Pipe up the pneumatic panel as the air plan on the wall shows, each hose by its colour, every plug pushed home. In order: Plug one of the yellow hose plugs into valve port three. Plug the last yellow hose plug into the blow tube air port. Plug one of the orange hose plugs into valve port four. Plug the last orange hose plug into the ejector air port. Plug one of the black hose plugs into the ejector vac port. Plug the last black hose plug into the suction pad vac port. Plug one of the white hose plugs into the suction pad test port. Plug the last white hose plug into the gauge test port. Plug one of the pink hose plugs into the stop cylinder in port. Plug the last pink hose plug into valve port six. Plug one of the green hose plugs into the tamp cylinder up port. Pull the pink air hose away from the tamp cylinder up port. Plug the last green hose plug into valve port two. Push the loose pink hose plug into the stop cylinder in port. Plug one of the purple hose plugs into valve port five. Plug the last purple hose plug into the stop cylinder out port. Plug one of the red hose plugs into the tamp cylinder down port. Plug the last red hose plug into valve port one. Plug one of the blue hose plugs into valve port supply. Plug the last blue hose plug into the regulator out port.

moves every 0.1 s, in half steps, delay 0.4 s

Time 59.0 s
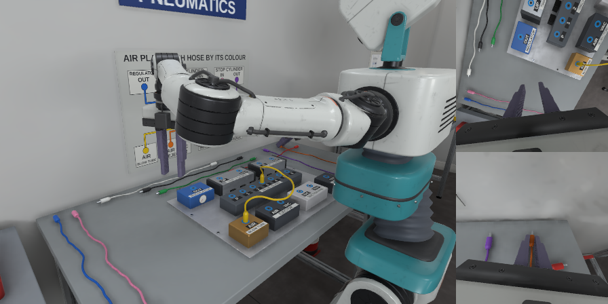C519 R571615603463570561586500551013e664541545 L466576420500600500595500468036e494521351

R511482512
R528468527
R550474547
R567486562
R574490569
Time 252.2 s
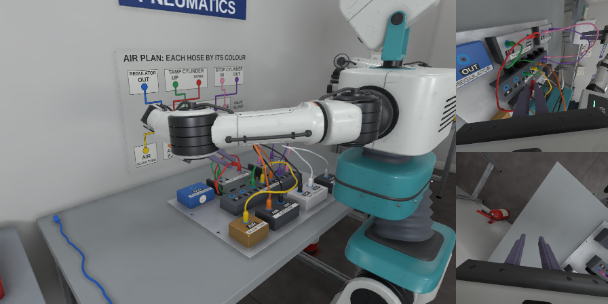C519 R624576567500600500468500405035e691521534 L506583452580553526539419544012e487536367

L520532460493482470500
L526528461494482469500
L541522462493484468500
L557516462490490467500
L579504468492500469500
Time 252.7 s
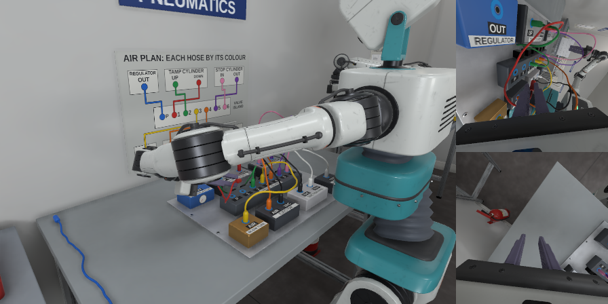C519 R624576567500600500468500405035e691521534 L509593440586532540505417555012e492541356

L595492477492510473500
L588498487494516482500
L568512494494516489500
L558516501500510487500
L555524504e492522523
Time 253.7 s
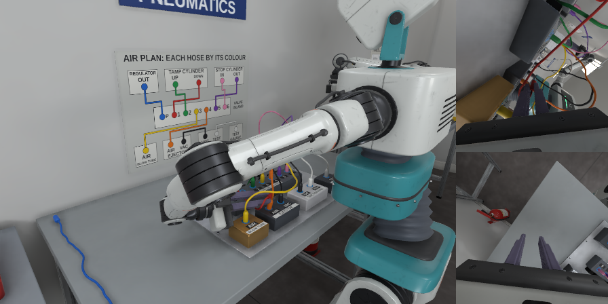C519 R623576566500600500468500405035e690521534 L530597428592508539479427565012e495543350

L506500501
L504500499
L502500499
L500500500500500500500
L493498500
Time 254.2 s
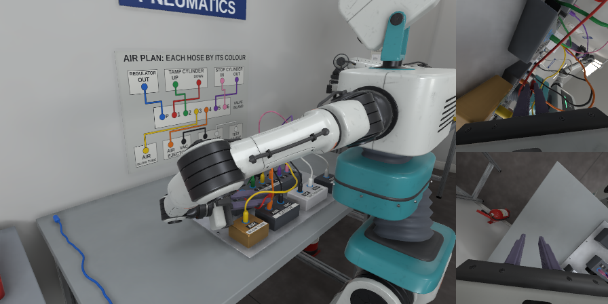C519 R623576567500600500468500405035e690521534 L530596428592509539479427565011e495543350

L472492503500502507500
L450486510501504514500
L437482522498506524500
L434480532493510530500
L445480536488512531500
L456480535487512530500
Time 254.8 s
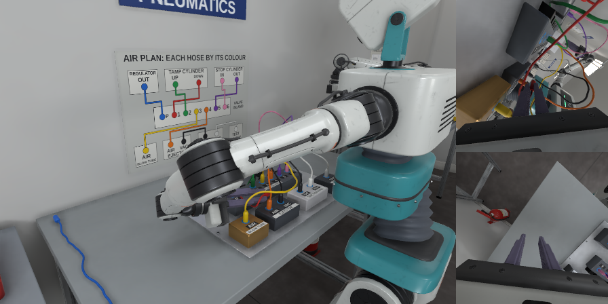C519 R623576567500600500468500405035e690521534 L525594429592513538483426565011e494543351

L468482534485512526500
L476484531484510525500
L484486525484510522500
L490488520486508515500
L494492515490506510500
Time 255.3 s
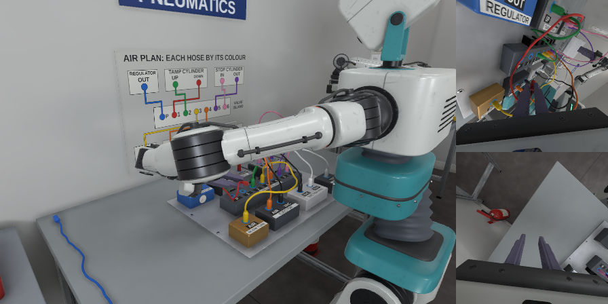C519 R623576567500600500468500405035e690521534 L511589438588541525511433573011e489539361

L496496508495504506500
L498498504496502505500
L498496504497502502500
L500498503
hold
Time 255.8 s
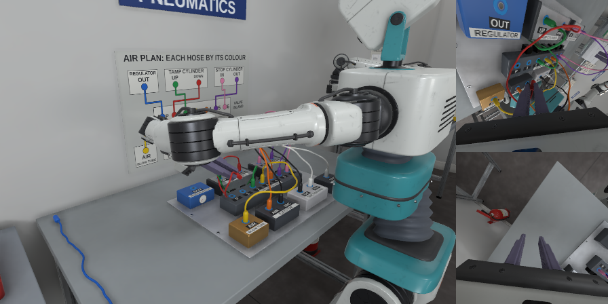C519 R623576567500600500468500405035e690521534 L508586443582556513525444579011e487535369

hold
hold
L502500503495502506500
L504502509489504516500
L505504514486506521500
L506504515482506526500
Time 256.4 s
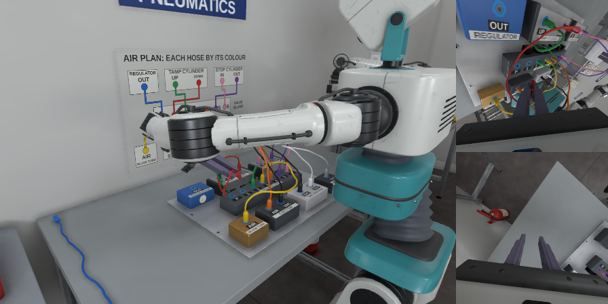C519 R623576567500600500468500405035e690521534 L507586444582557512526445580011e486535370

L508506514479506526500
L509506516479506526500
L508508517476506525500
L506508515475506524500
L508508514475504524500
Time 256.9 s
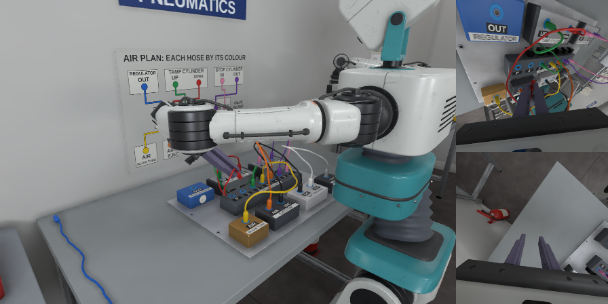C519 R623576567500600500468500405035e690521534 L509587447570571500538462584011e485531377

L506508515475504524500
L506510515474504522500
L508512517474504519500
L508516514475504516500
L507516512476504515500e517494567
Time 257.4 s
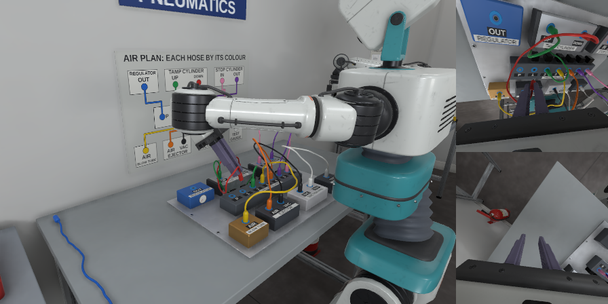C519 R623576567500600500468500405035e690521534 L511589451552583479548492587011e485526393

L504516509484502512500e514494549
L504512505490500507500
L501510502495500504500
L500506500
hold
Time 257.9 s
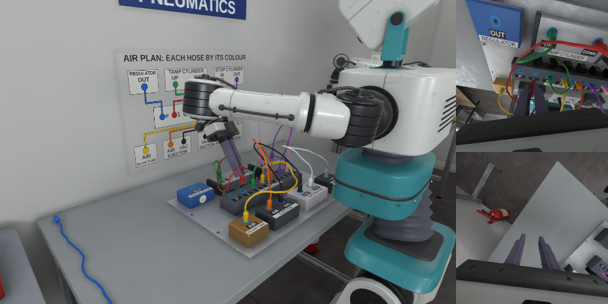C519 R623576567500600500468500405035e690521534 L513593455537583457550521584011e489524411

L500502500
L500500500499500498500
L500500500
hold
hold
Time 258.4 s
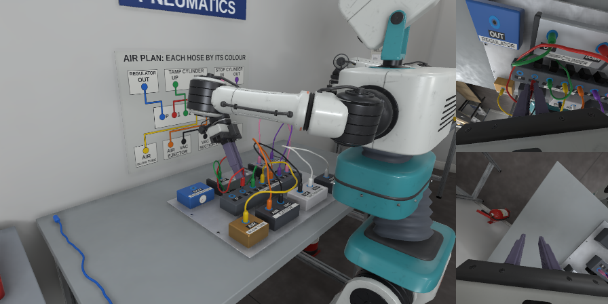C519 R623576567500600500468500405035e690521534 L513594455534582455550525583011e490524412

L503504500
L503510500
L500512500
L500512500
L500510500
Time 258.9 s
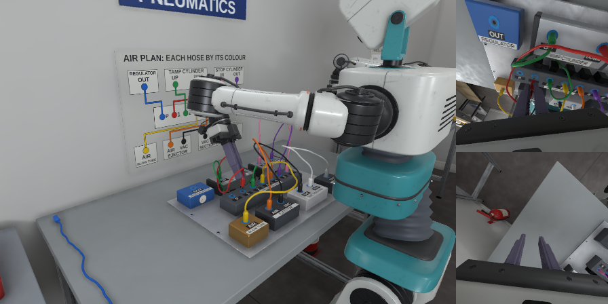C519 R623576567500600500468500405035e690521534 L513595455535582454550525583011e490525413

L500508500
hold
hold
hold
L499514498
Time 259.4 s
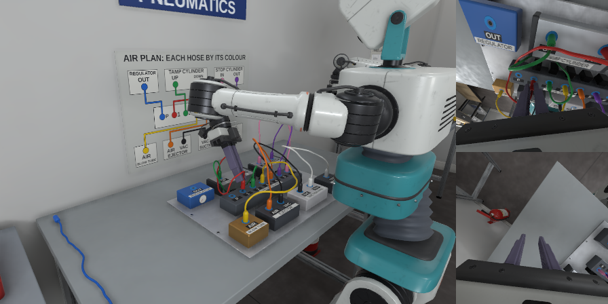C519 R623576567500600500468500405035e690521534 L514597455535582454550525583011e490526413

L499522498
L499526498
L499530498
L499530498
L499526498
hold
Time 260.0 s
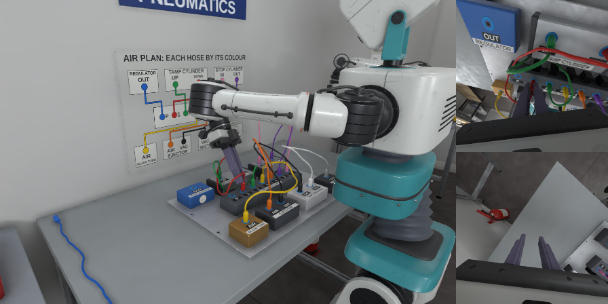C519 R624576567500600500468500405035e690521534 L514599455535581453550525583011e490527414

hold
L499516498
L499508498
L499502498
L499498498502500503516
hold
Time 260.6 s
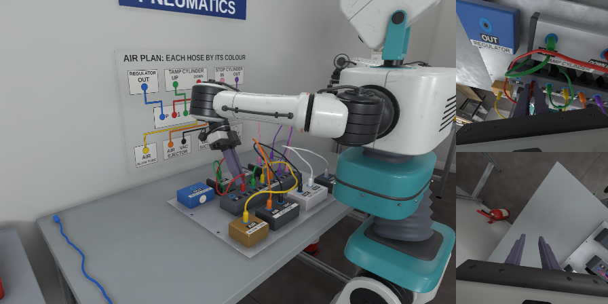C519 R624576566500600500468500405035e690521534 L514600455536581453551526582011e490528414

L500498500
hold
hold
hold
hold
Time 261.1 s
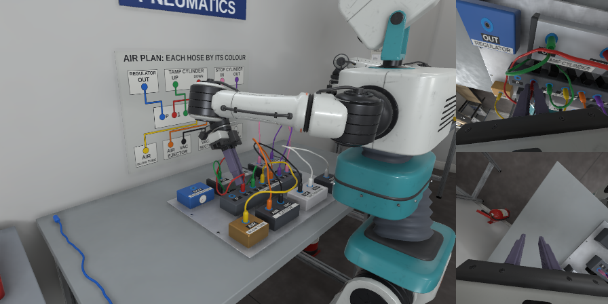C519 R623576567500600500468500405035e690521534 L513600455534582454550525583013e490527413

hold
L491478512
L478454521
L457444510506498508500e501458494
L436446488510496517509e494438462
L418460464515498524500e487446432
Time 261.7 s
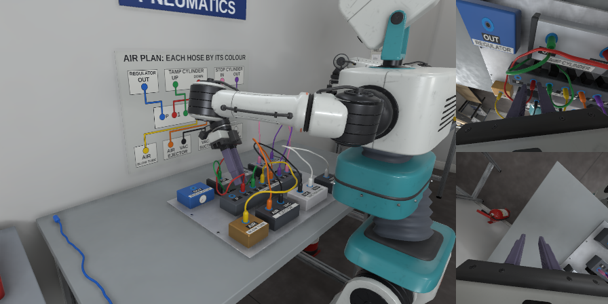C519 R623576567500600500468500405035e690521534 L513598456534582454550525583027e490526414

L408478454518500527500e484466415
L402492453520506527500e485480414
L397498459520510527500e490490420
L394502469520512527500e495496429
L392506476520516527500e498500437
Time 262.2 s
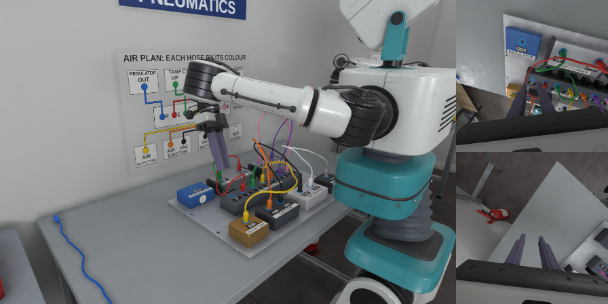C519 R623576567500600500468500405035e690521534 L494586452521591464545524586027e488514401

L392508479519518526500
L392508483520518523500
L390510487521518522500
L389512488522516523500
L392510489524516522500
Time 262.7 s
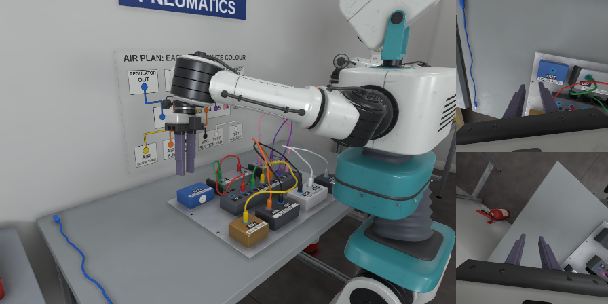C519 R623576567500600500468500405035e690521534 L465586443493598483551518584036e487514382

L393510490524514522500
L391510491524512522500
L391510491527512522500
L393512490528510521500
L393514487528506521500e504518482
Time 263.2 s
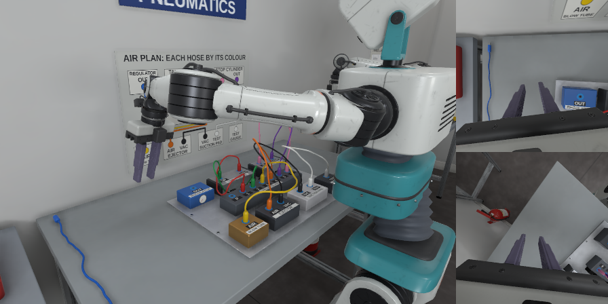C519 R623576567500600500468500405035e690521534 L434589440473596506560512579036e487519369

L395516486530504523500
L396516485528500524500
L398522481528496524500
L402528479528494524500
L409534478525492524500
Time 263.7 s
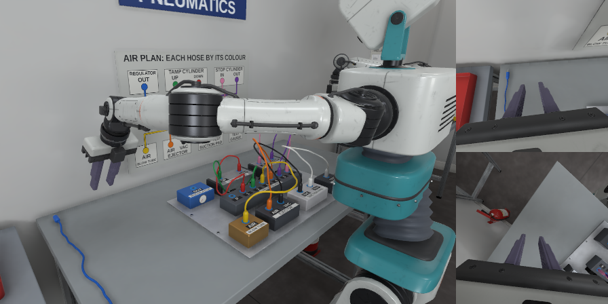C519 R623576567500600500468500405035e690521534 L404593436456584532565505576036e488526363

L424540482521490522500
L452540486514492515500
L478534494508496507500
L493522500
R500500500 L500512503
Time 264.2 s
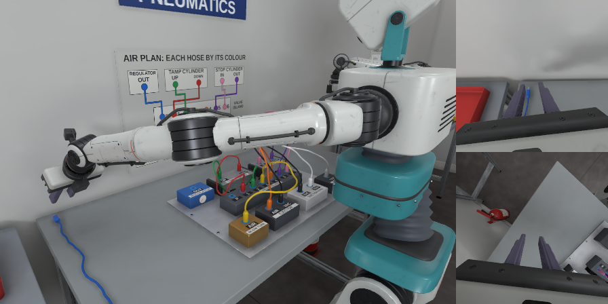C519 R623576567500600500468500405035e690521534 L379601431438563547561501579036e487539369

L500504500
hold
hold
L503518500500498500500
L503534500
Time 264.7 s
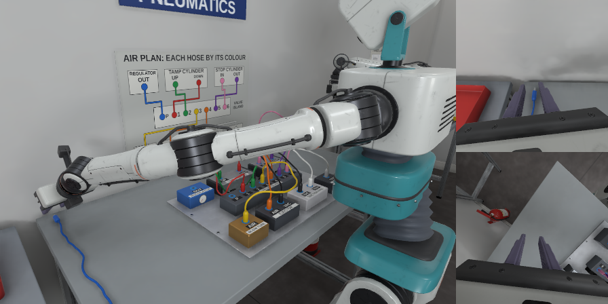C519 R623576567500600500468500405035e690521534 L376606430436560548559500580036e487544372

L501536502
L501528502
L502520499
L500514500
L500508500
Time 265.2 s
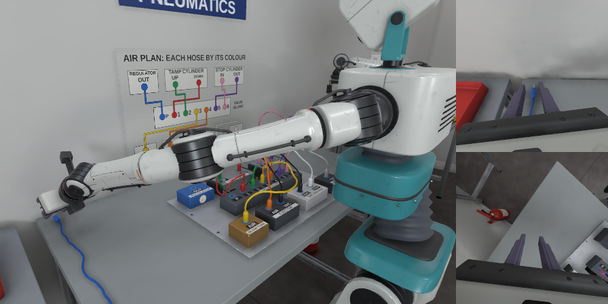C519 R623576567500600500468500405035e690521534 L377611430435560547559500581036e488547374

hold
hold
L500500500500500500464
hold
hold
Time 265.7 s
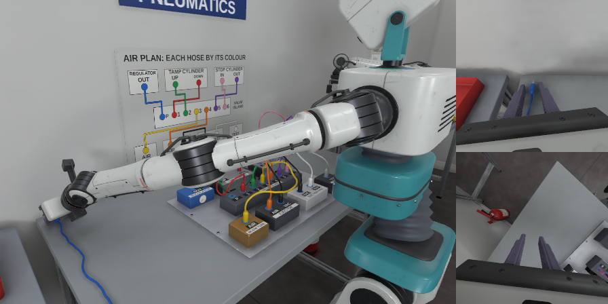C519 R623576567500600500468500405035e690521534 L377615429435560547559500581036e488550375

hold
hold
hold
hold
hold
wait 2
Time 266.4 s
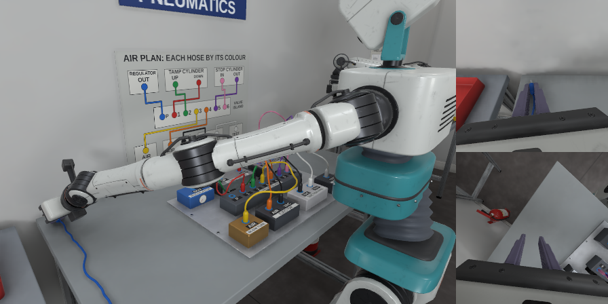C519 R623576567500600500468500405035e690521534 L377615429435560547559500581012e488550375

L503474508498500497500
L513450518495504494500
L534444535489508486500
L550450550483512478500
L562458556480514473500
L571468555477514472500
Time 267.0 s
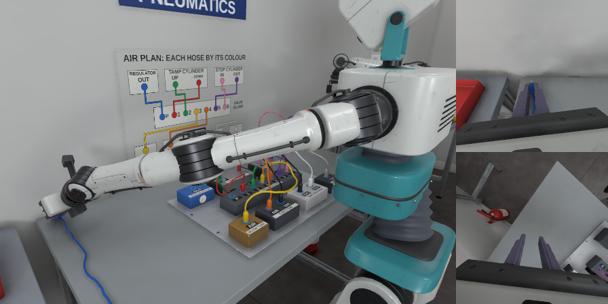C519 R623576567500600500468500405035e690521534 L378609431437562547560500580013e487544373

L578474551475512474500
L583476548475512474500
L591480545475512474500
L597482540475510474500e500462540
L604486535474510472500
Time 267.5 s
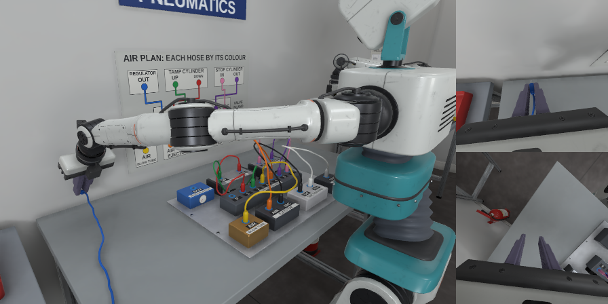C519 R623576567500600500468500405035e690521534 L396598445459583538568500573013e485531378

L607488530474510472500
L611490525474510475500
L613490521474510475500
L615494514474510475500
L617494510472510476500
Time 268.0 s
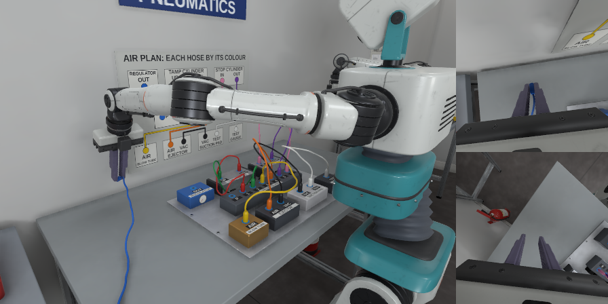C519 R623576567500600500468500405035e690521534 L422593455483597519575500566013e485522388

L615496504471512474500
L614498499471512474500
L615498494470512477500e509492538
L614498489472510479500e508494537
L611496485472510479500e508498534
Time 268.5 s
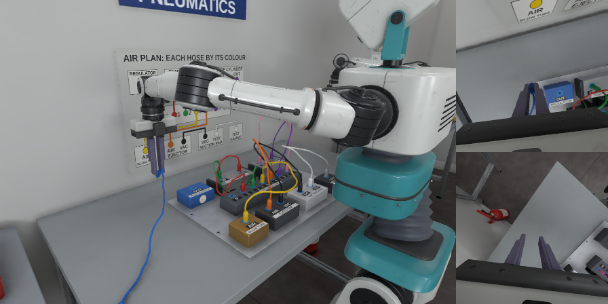C519 R623576567500600500468500405035e690521534 L453591458505600494581500559013e487517397

L608498481470512477500e509502536
L605500477469510478500
L601504475468510481500
L591514475471508482500
L575524477475506484500
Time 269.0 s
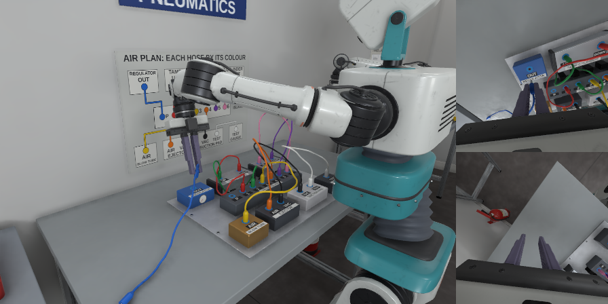C519 R623576567500600500468500405035e690521534 L483590454521591465586499551013e489516406

L544532485486504491500
L516532495495502496500
L504522499
L500510500
hold
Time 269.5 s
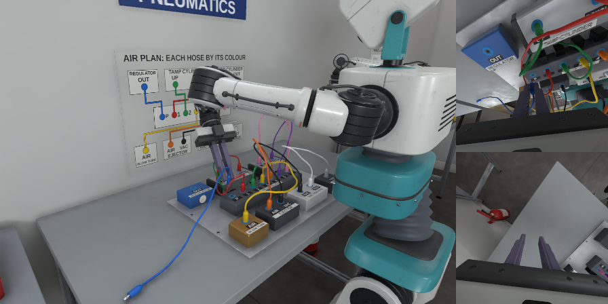C519 R623576567500600500468500405035e690521534 L504595448529577443590499544013e491521415

hold
hold
L502504499
L503508498
L502510499
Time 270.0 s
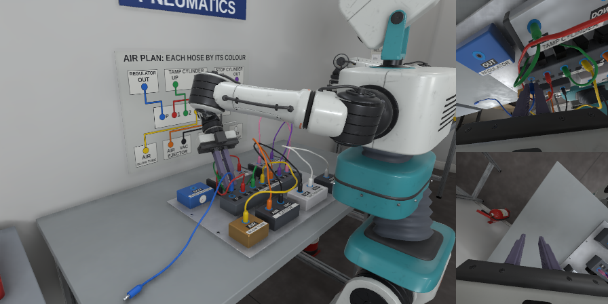C519 R623576567500600500468500405035e690521534 L505598447530576443590498544013e491523415

L500512500
L500510500
L500508500
L500508500500500500500
hold
hold
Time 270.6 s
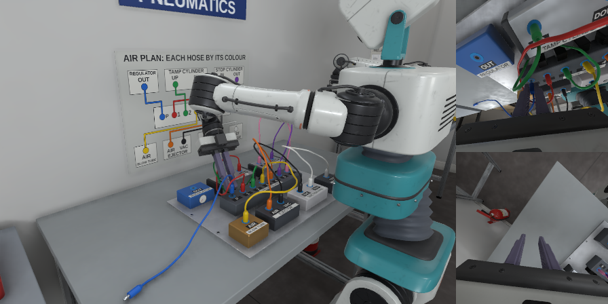C519 R623576567500600500468500405035e690521534 L505600447530576443590498544013e491524415

L500514500
L500522500
L500526500
L500532500
L500528500
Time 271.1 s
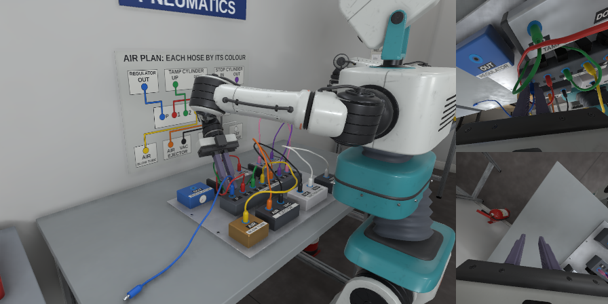C519 R623576567500600500468500405035e690521534 L505601447530576442590498544013e491525416

L500526500
hold
hold
L500516500
L500508500
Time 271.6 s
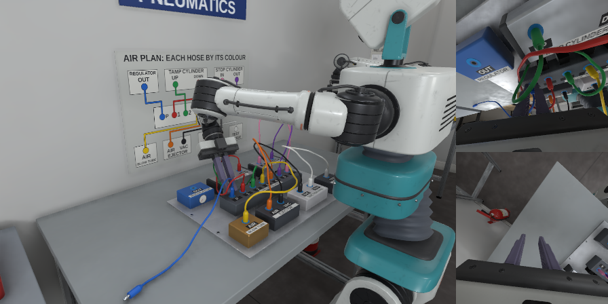C519 R624576566500600500468500405035e690521534 L505603447530575441590499544013e492527417

L500502500
L498498501503500500514
hold
L498496501
hold
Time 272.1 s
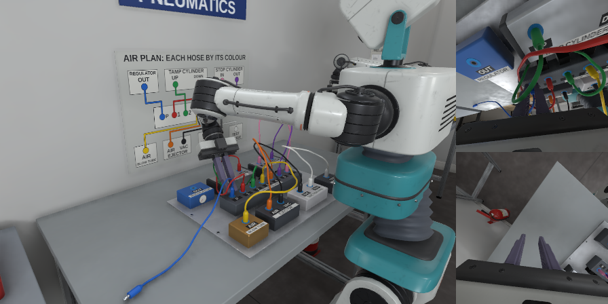C519 R623576567500600500468500405035e690521534 L505603447530575441590499544013e491526416

hold
hold
hold
hold
L494482515
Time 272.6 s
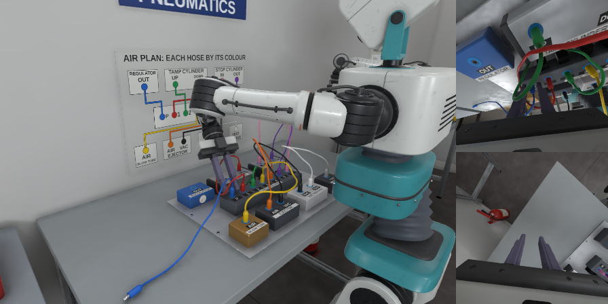C519 R623576567500600500468500405035e690521534 L505602447530576442590498544027e491526416

L483462528501500502500
L469448528505502504500
L457448512511504504500
L449466476519506508500e483456440
L445490436524510512509
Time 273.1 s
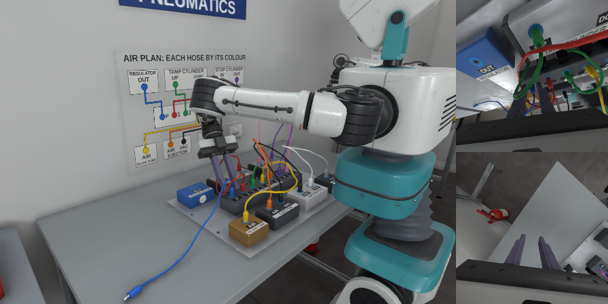C519 R623576567500600500468500405035e690521534 L504600449530576442590498544027e492524418

L449502418523516510500
L455506414518520507500
L460506410512522503500
L462506406507526502500
L465508404501530502500
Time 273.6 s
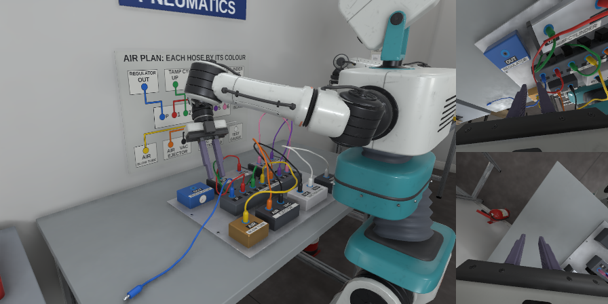C519 R623576567500600500468500405035e690521534 L491591443520586453593499538027e487515399

L467510405497532500500
L462512406494532499500e512512429
L458514407491532502500e515510434
L456516408488532501500
L455518409488532501500
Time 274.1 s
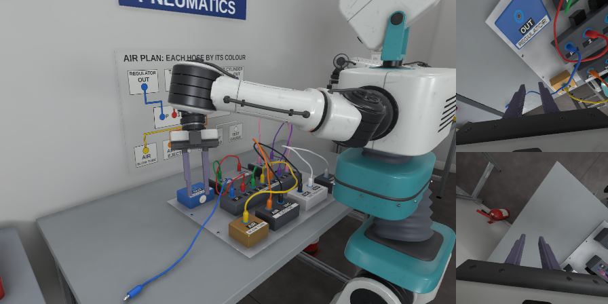C519 R623576567500600500468500405035e690521534 L480593417506591458599499513036e487517371

L455518409487532502500
L453516408484528505500
L453514408480526507500
L456512408476524508500
L461514414474518509500
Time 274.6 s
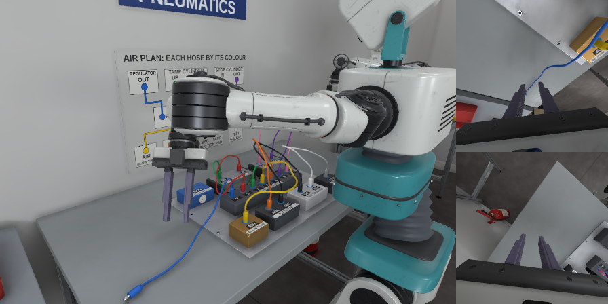C519 R623576567500600500468500405035e690521534 L468597391492587451598499482036e493522352

L468520424477514510500
L480524453486508508500
L493524480494504505500
L496516495e497506502
L500510500e500508500
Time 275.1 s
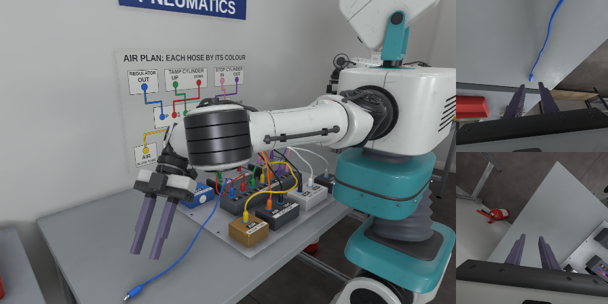C519 R623576567500600500468500405035e690521534 L456602367475575438592500461036e499529340

hold
L500500500
hold
hold
L500506500500506500500
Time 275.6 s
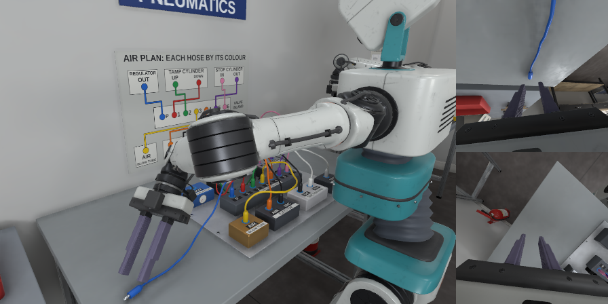C519 R623576567500600500468500405035e690522535 L455606362470571436591500458036e499531340

L498514501500512500500
L500520500499514498500
L500524500499512498500
L500526500
L500524500
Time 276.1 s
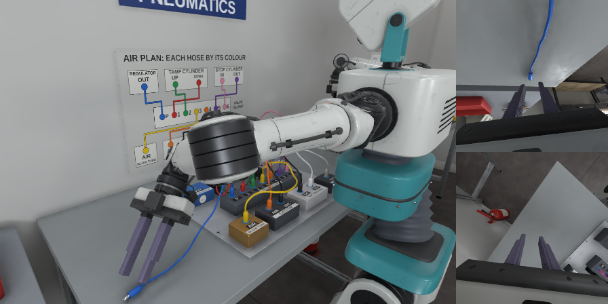C519 R623576567500600500468500405035e690522535 L454608362468571437589500454036e500531339

L499520498
L498514501e501506502
hold
L500500500500502500500
hold
